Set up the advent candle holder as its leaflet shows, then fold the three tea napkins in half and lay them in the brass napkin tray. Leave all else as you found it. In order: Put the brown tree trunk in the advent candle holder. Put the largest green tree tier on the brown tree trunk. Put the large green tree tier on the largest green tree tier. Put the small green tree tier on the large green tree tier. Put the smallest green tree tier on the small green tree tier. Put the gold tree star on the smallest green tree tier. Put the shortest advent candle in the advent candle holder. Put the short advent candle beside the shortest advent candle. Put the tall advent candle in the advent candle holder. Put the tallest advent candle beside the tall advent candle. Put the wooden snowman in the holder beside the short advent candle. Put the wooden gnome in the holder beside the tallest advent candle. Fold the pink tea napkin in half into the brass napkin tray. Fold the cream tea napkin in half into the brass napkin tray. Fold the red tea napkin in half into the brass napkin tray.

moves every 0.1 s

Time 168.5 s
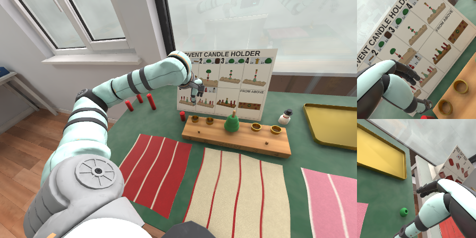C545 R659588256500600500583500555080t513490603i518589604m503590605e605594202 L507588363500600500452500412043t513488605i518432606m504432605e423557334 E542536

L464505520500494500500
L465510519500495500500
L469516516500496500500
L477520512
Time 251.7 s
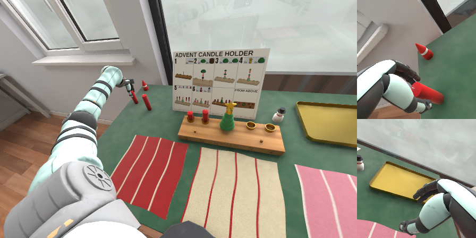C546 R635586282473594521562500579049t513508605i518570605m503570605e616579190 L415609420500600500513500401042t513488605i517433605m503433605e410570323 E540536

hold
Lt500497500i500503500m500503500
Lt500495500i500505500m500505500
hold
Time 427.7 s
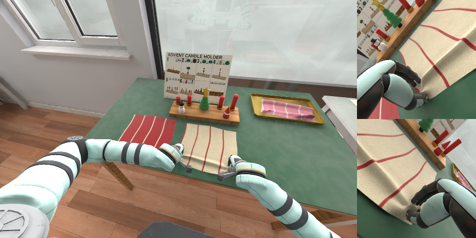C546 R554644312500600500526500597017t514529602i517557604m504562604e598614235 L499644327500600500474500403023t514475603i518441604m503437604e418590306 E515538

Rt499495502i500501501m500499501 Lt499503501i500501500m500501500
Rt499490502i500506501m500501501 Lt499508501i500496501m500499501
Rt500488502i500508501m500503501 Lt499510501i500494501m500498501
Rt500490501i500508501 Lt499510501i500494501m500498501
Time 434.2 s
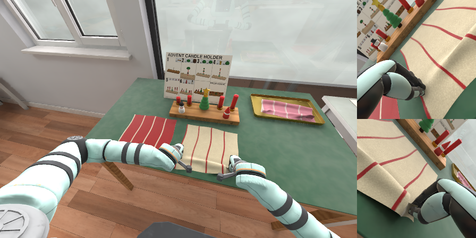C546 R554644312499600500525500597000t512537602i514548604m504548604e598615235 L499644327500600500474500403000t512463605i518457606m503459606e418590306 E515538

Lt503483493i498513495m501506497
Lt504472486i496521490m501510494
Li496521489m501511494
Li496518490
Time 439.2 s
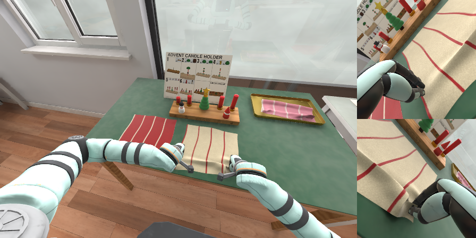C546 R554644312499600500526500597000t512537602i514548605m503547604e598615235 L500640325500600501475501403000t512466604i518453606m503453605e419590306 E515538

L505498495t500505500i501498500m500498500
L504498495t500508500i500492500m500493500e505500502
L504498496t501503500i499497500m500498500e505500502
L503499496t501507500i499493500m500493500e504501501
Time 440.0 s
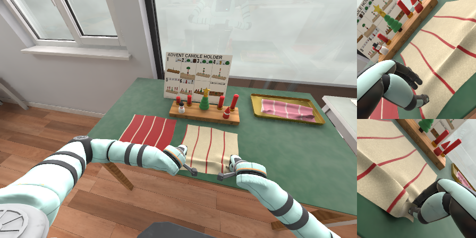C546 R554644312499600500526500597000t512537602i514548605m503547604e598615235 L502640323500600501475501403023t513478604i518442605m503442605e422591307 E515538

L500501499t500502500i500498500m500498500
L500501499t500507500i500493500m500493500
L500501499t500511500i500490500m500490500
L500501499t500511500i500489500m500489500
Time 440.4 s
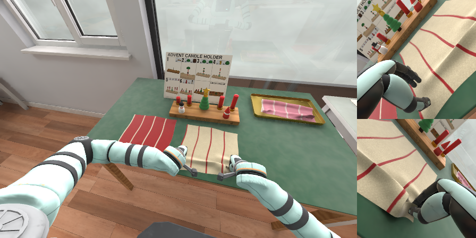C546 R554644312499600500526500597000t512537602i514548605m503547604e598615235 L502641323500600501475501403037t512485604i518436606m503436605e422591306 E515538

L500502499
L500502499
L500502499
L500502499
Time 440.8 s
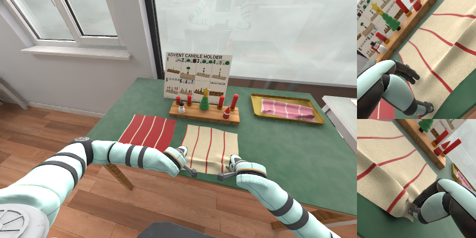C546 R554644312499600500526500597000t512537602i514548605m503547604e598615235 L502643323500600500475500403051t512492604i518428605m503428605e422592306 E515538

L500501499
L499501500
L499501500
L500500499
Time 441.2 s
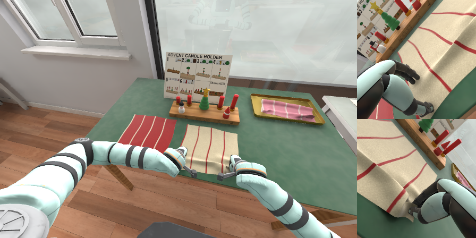C546 R554644312499600500526500597000t512537602i514548605m503547604e598615235 L502644323500600501475501403052t513493604i518428605m503429605e422592306 E515538

hold
L500501499
Lt500496500i500501500m500501500
Lt501488500i500506500m500503500
Lt501482498i500510499m500505499
Lt501480498i500511499m500506500
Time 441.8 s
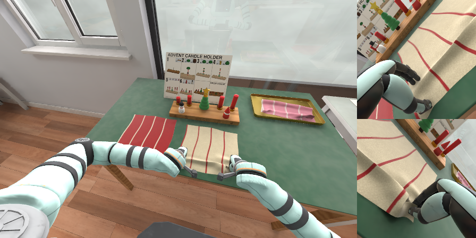C546 R554644312499600500526500597000t512537602i514548605m503547604e598615235 L503644323500600501475501403038t513484604i518434605m503432604e422592306 E515538

Lt502477495i500514498m500509499
Lt501487498i500510499
Lt500497500i500507500m500506500
L499500498500500500500t500503501i500503500
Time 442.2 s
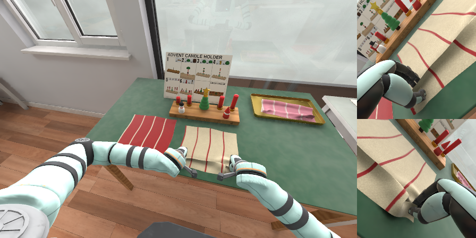C546 R554644312499600500526500597000t512537602i514548605m503547604e598615235 L503644323500600501475501403015t514468601i518442604m503439604e422592306 E515538

Lt499509502i500499500m500499501
Lt499514503i500495501m500496501
L500500498t499514503i500494501
Lt500511502i500494501m500496501
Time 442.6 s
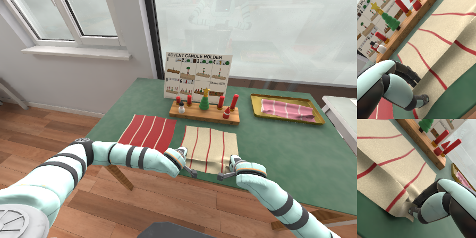C546 R554644312499600500526500597000t512537602i514548605m503547604e598615235 L503644323500600501475501403028t513478604i518438605m503437605e422592306 E515538

Lt500511501i500495500m500497501
Lt500511500
Lt500511500i500499500m500499500
Lt500510500i500501500
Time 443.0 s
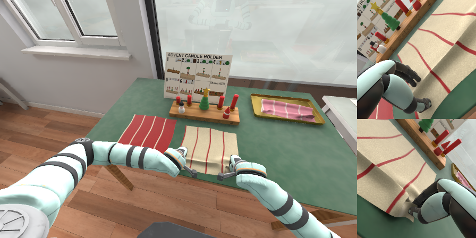C546 R554644312499600500526500597000t512537602i514548605m503547604e598615235 L503644323500600501475501403037t513485604i518434605m503436605e422592306 E515538

Lm501499500
Lt500501500i500501500
Lt501488499i500507499m500503499
Lt502477496i499514497m500507498
Lt502471493i499518496m500509498
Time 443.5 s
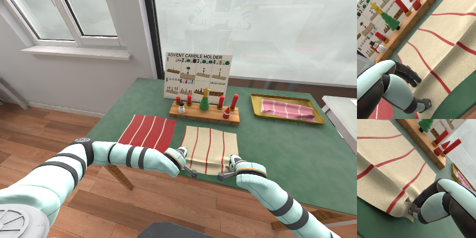C546 R554644312499600500526500597000t512537602i514548605m503547604e598615235 L503644323500600501475501403035t513485604i518438605m504437605e422593306 E515538

Lt502476493i500513496m500508498
Lt500492498i500505499m500505500
Lt499503502i500500501
Lt499507503i500499501m500501501
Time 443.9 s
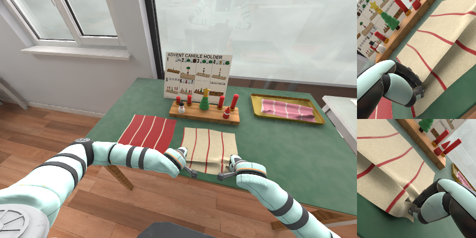C546 R554644312499600500526500597000t512537602i514548605m503547604e598615235 L503644323500600501475501403002t514463600i517450603m504446603e422593305 E515538

Lt499507503i500498501m500501501
Lt499515504i501492502m500494502
Lt499515503i500489502m500490502
Lt499514502m500488502
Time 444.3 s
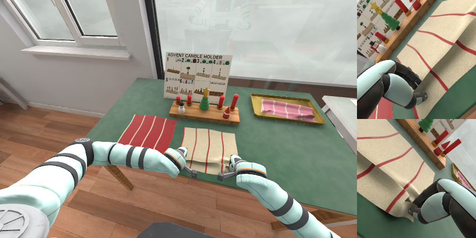C546 R554644312499600500526500597000t512537602i514548605m503547604e598615235 L503644323500600501475501403017t513474603i518444605m504443605e422593306 E515538

Lt500502501i500502501m500501501
Li500504501
Li500505500
Li500503499m500501499
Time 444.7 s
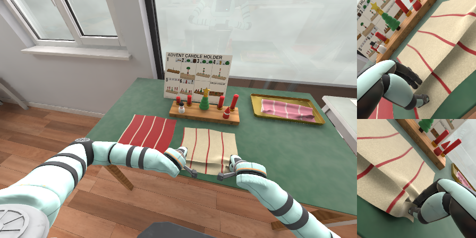C546 R554644312499600500526500597000t512537602i514548605m503547604e598615235 L503644323500600501475501403022t513477604i518442606m504443606e422592306 E515538

Lt501488497i500510497m500503498
Lt502479493i500514495m500506497
Lt503474489i499516494m500508497
Lt502482492i499510496
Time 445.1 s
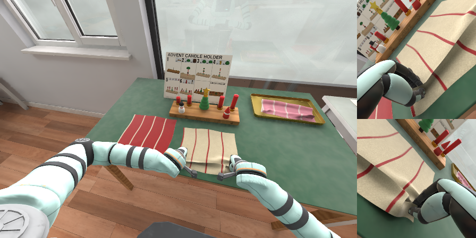C546 R554644312499600500526500597000t512537602i514548605m503547604e598615235 L503644323500600501475501403001t514464601i518453603m504448603e422593306 E515538

Lt501489496i499508498m500503500
Lt502487494i500509497m500502500
Lt502485493i500511496m500503500
Lt502483492i500513495m500504499
Lm500504499
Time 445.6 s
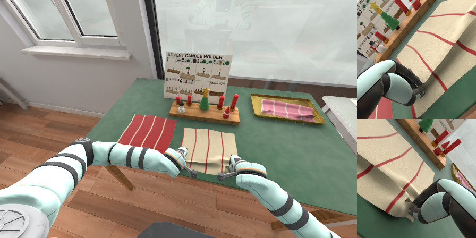C546 R554644312499600500526500597000t512537602i514548605m503547604e598615235 L503644323500600501475501403000t513464602i517452604m504452603e422593306 E515538

Li500514495m500504499
Lt502482492
L500498499t502482491m500504499
Lt502481491i498515494
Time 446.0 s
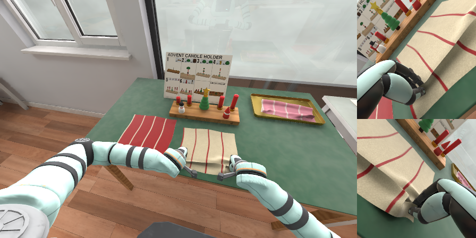C546 R554644312499600500526500597000t512537602i514548605m503547604e598615235 L503644323500600501475501403000t514464602i519452604m503453603e422593306 E515538

L500497499m500505499
L499496499
R499497499 L499496499t502480490i498516493m501505498
R499495499 L500494499t502479490
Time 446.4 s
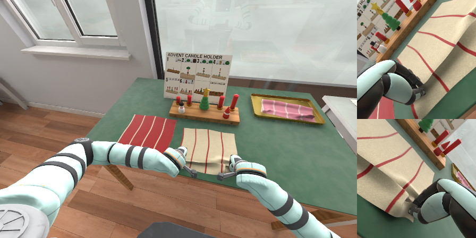C546 R554643312499600500526500597000t512537602i514548605m503547604e598615235 L502643323500600501475501403000t513464602i516452605m504454603e422592306 E515538

R500492499 L500492500
R501488500 L500489501i502517493
R501486501 L500486501
R501485501e500497508 L499484502
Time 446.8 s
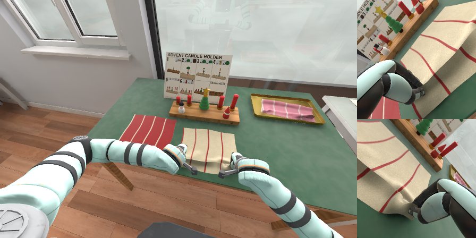C546 R554638312499600500526500597000t512537602i514548605m503547604e597614236 L502638324500600501475501403000t513464603i516452605m504454604e422591307 E515538

R501485501t503520490e501497508 L499485502
R501488500e500498506 L499488502m500506497
R501491500e499498504 L499491501
hold
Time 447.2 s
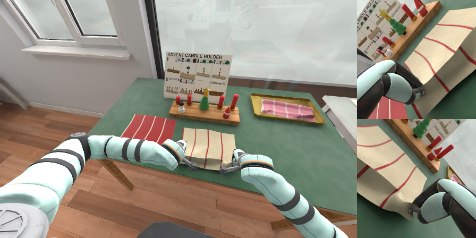C546 R555634313499600500526500597000t513537602i514548605m503547604e598614238 L502634325500600501475501403000t513464603i516452605m504454604e421588308 E515538

hold
hold
hold
hold
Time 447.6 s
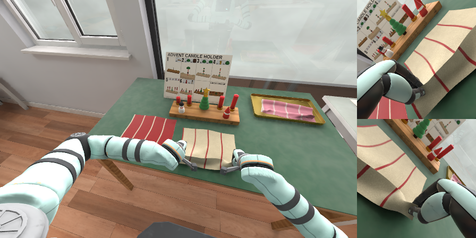C546 R555634313499600500526500597000t513537602i514548605m503547604e598613238 L502634325500600501475501403000t513464603i516452605m504454604e421588308 E515538

hold
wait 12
R501494500501500499500 L500495500501500500500
R501490501502500499500 L500490501502500499500
R501486502503500500500 L501486503503499499500e501492504
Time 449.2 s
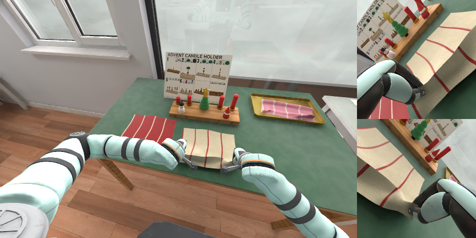C546 R555632313500600501526499597000t513537602i514548605m503547604e598613239 L502632325501600502475502403000t513464603i516452605m504454604e421588308 E515538

R501482503503499499500 L501482504503499499500e502491506
R502478504504499499500 L501478504504500499500
R503474505506499499500 L501475505505500499500
R503472505506499498500 L502472506505499499500
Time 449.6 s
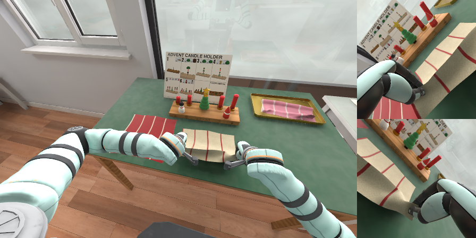C546 R556621316502600509524491597000t513537602i514548605m503547604e598612241 L503621328503600509476510403000t513464603i516452605m504454604e421584310 E515538

R503472505506499498500 L503473506505499499500t503479489
R504473506506499498500e505491510 L504473506505499499500
R505473507505499499500 L505473506505499499500
R506473507505499499500 L505474506505500499500
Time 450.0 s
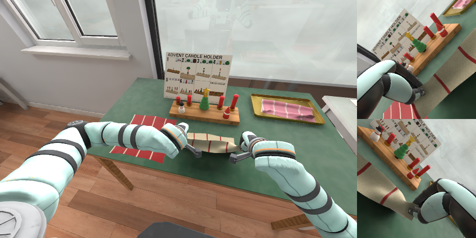C546 R559610319504598517522483596000t513537602i514548605m503547604e600609246 L505610332504598517478517404000t513464603i516452605m504454604e424580313 E515538

R507474506505500499500 L505474506505500499500
R506473506505500499500 L506473506506499499500
R506473507505500499500 L506473506505499499500e508486507
R507474507505499499500 L506474506505500499500e508485507
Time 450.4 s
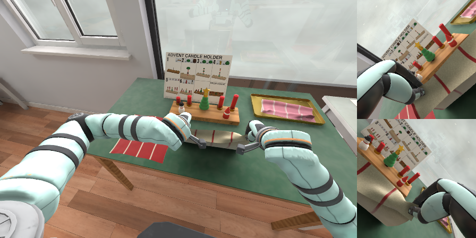C546 R561600322505597524522476595000t513537602i514548605m503547604e601605250 L507600335505597524479524405000t513464603i516452605m504454604e427575316 E515538

R508475507505499498500 L507474505505500499500
R509475507506500498500 L509474505505499499500
R510474506506500499500 L510474505505499499500
R511474506505499499500 L510475504505499499500
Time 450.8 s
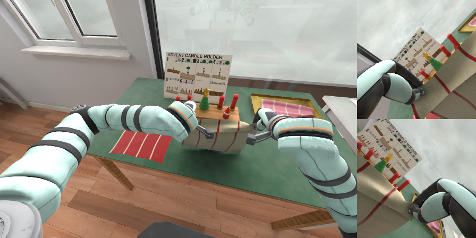C546 R566588326507594532520467592000t513537602i514548605m503547604e603600253 L512588338507595532480532407000t513464603i516452605m504454604e432569319 E515538

R512475506504498499500e512485504 L511475504505499499500
R513476506504498499500e513485502 L513476504505499499500
R514477505505499499500 L513477503505498499500
R511480504504499499500 L511479502504498499500
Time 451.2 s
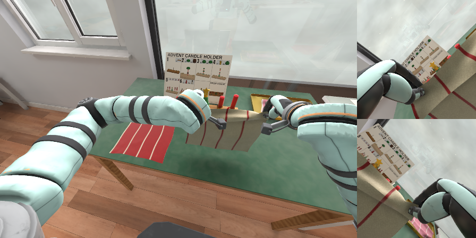C546 R571579329507592538517462591000t513537602i514548605m503547604e608594255 L517579340507592538482538409000t512464603i516452605m504454604e439564321 E515538

R509483504504499499500 L509482502504499499500
R507487503 L506487501503500499500
R504490501502500500500 L504491500502500499500
R501494500 L502494499
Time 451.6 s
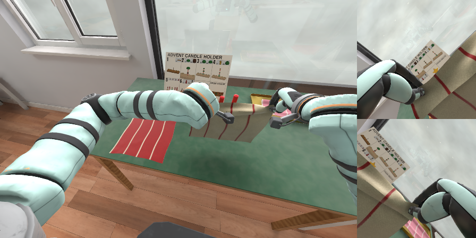C546 R575573331507591542516458589000t513537602i514548605m503547604e610592255 L520573341508591542484542411000t512464603i516452605m504454604e443562322 E515538

hold
hold
hold
hold
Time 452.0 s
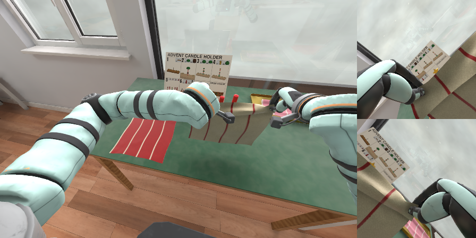C546 R575573331507591542516458589000t513537602i514548605m503547604e610592255 L520573341508591542484543411000t512464603i516452605m504454604e443562322 E515538

hold
L498498498
hold
hold
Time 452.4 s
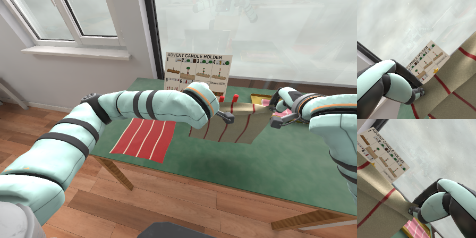C546 R575573331507591542516458589000t513537602i514548605m503547604e610592255 L520573341508590542484543411000t512464603i516452605m504454604e443561322 E515538

hold
R499498499
hold
hold
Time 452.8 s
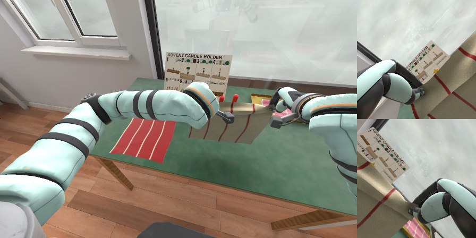C546 R575573331507591542516458589000t513537602i514548605m503547604e610592255 L520573341508591542484543411000t512464603i516452605m504454604e443561322 E515538

hold
hold
hold
hold
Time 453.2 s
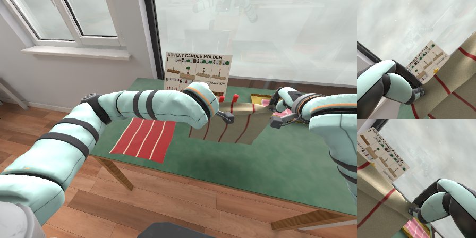C546 R575573331507591542516458589000t513537602i514548605m503547604e610592255 L520573341508591542484543411000t512464603i516452605m504454604e443561322 E515538

hold
hold
hold
hold
hold
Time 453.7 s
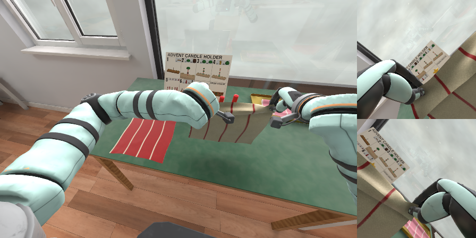C546 R575573331507591542516458589000t513537602i514548605m503547604e610592255 L520573341508591542484543411000t512464603i516452605m504454604e443561322 E515538

hold
hold
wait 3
B502497500
B507490499
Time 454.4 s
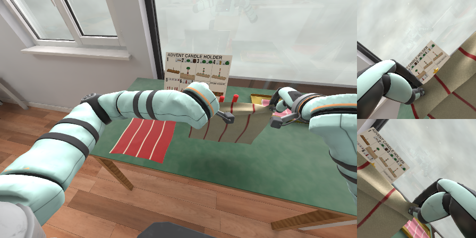C546 R575573331507591542516458589000t513537602i514548605m503547604e611592255 L520573341508590542484543411000t512464603i516452605m504454604e444562322 E515538

B514482497
B519475496
B524468496
B529461495
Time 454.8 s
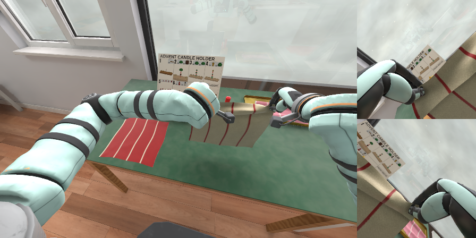C546 R575573332507591542516458589000t513537602i514548605m503547604e614592256 L521573342508591542484542411000t512464603i516452605m504454604e447562323 E515538

B533456494
B536453494
B538450493
B539447493
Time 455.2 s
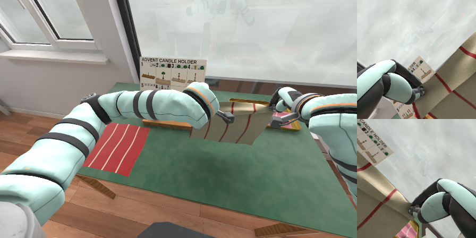C546 R575573332507591542516458589000t513537602i514548605m503547604e610592255 L520573341508591542484543411000t512464603i516452605m504454604e443562322 E515538

B540447493
B539448493
B537450493
B535453493
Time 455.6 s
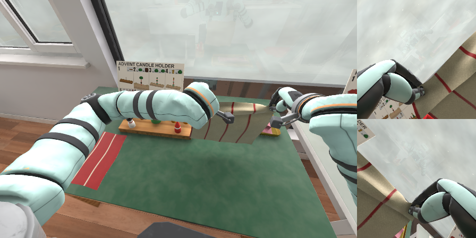C546 R575573331507591542516458589000t513537602i514548605m503547604e609592255 L520573341508591542484542411000t512464603i516452605m504454604e442561321 E515538

B532458494
B527464495
L497498498500500500500 B522470496
L496498498 B517477497
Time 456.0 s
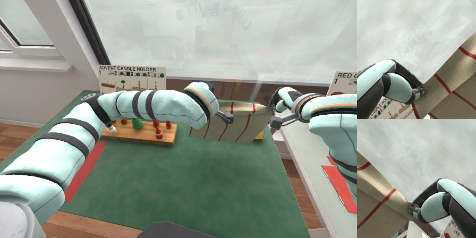C546 R574573331507591542516458589000t513537602i514548605m503547604e609592255 L519573341508591542484542411000t512464603i516452605m504454604e441561321 E515538

B512485498
B506493499
hold
R496497498
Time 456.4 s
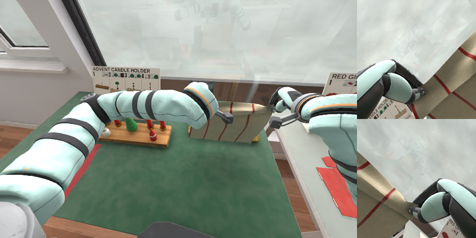C546 R574573331507591542516458589000t513537602i514548605m503547604e609592255 L519573341508591542484542411000t512464603i516452605m504454604e442561321 E515538

hold
hold
hold
hold
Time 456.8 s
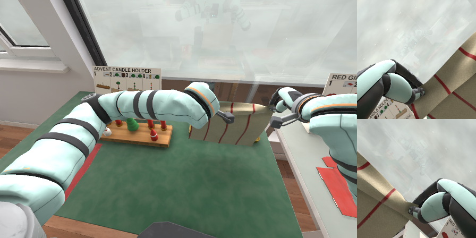C546 R575573331507591542516458589000t513537602i514548605m503547604e610592255 L520573341508591542484542411000t512464603i516452605m504454604e443561322 E515538

L499498498
hold
hold
hold
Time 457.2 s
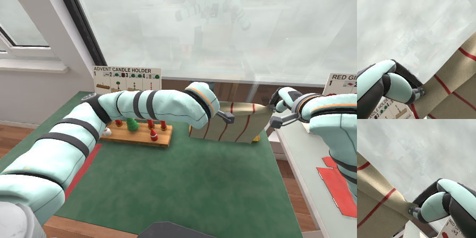C546 R575573331507591542516458589000t513537602i514548605m503547604e610592255 L520573341508591542484542411000t512464603i516452605m504454604e443561322 E515538

hold
hold
hold
hold
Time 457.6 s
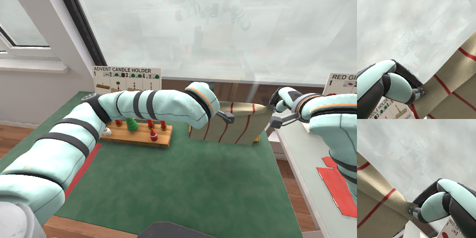C546 R575573331507591542516458589000t513537602i514548605m503547604e610592255 L520573341508591542484542411000t512464603i516452605m504454604e443561322 E515538

hold
hold
hold
hold
